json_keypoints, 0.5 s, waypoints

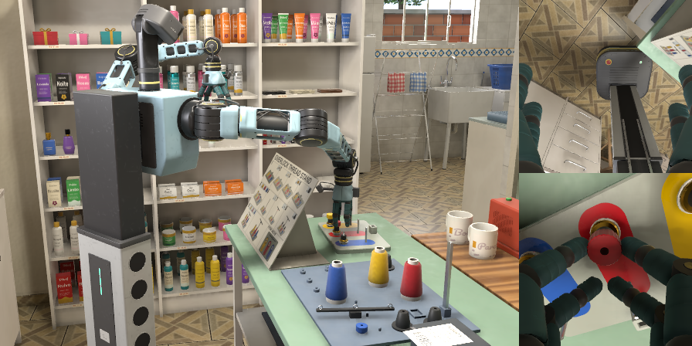R 532 -381 64, 0 0 -100, 91 41 0, 22, tips 19 -20 131, 19 19 131, -19 9 128, -19 -10 128. L 472 147 418, 0 0 -100, 0 -100 0, 112, tips 19 66 131, 19 -66 131, -19 -66 131, -19 66 131. Base. Camera -1009 -1306 672, 75 62 -24, 64 -77 -1
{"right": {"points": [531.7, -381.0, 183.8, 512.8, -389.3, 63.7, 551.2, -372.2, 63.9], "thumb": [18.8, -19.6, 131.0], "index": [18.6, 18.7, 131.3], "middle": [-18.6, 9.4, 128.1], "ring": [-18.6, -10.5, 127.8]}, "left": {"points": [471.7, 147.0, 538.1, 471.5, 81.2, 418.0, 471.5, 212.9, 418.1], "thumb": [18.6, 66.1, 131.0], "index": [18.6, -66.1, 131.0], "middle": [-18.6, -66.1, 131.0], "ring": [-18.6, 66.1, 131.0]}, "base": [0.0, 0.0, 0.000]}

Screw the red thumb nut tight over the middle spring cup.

{"right": {"points": [511.8, -378.1, 182.7, 502.1, -369.0, 62.6, 522.2, -387.6, 62.7], "thumb": [18.7, -12.5, 128.9], "index": [18.6, 8.8, 128.2], "middle": [-18.6, 10.0, 127.9], "ring": [-18.6, -10.2, 127.7]}, "left": {"points": [472.2, 146.2, 537.3, 472.2, 80.3, 417.3, 472.2, 212.0, 417.3]}, "base": [0.2, -0.4, 0.001]}
